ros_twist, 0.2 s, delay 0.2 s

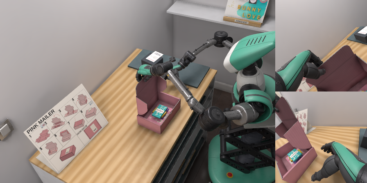R 538 -66 949, 5 77 -64, 100 -7 0, 93, tips 15 -7 124, 21 101 125, 4 100 125, -12 101 122, -27 98 105. L 660 131 1153, 26 -11 -96, -83 49 -28, 1, tips 15 -38 125, 21 -54 126, 4 -53 126, -12 -52 122, -28 -53 109. Base. Camera 392 1278 2173, 19 -70 -69, -98 -19 -8

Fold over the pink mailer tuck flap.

right_twist: {linear: {x: 0.000, y: 0.000, z: 0.000}, angular: {x: 0.00, y: 0.00, z: 0.00}}
right_gripper: {position: 0.092}
right_thumb: {thumb_x: 0.000, thumb_y: 0.000, thumb_z: 0.000}
right_index: {index_x: 0.000, index_y: 0.000, index_z: 0.000}
right_middle: {middle_x: 0.000, middle_y: 0.000, middle_z: 0.000}
right_ring: {ring_x: 0.000, ring_y: 0.000, ring_z: 0.000}
right_little: {little_x: 0.000, little_y: 0.000, little_z: 0.000}
left_twist: {linear: {x: 0.000, y: 0.000, z: 0.000}, angular: {x: 0.00, y: 0.00, z: 0.00}}
left_gripper: {position: 0.000}
left_thumb: {thumb_x: 0.010, thumb_y: -0.040, thumb_z: -0.034}
left_index: {index_x: -0.004, index_y: 0.022, index_z: -0.020}
left_middle: {middle_x: 0.000, middle_y: 0.015, middle_z: -0.009}
left_ring: {ring_x: 0.003, ring_y: 0.027, ring_z: -0.016}
left_little: {little_x: 0.003, little_y: 0.013, little_z: -0.003}
cmd_vel: {linear: {x: 0.000, y: 0.000}, angular: {z: 0.00}}
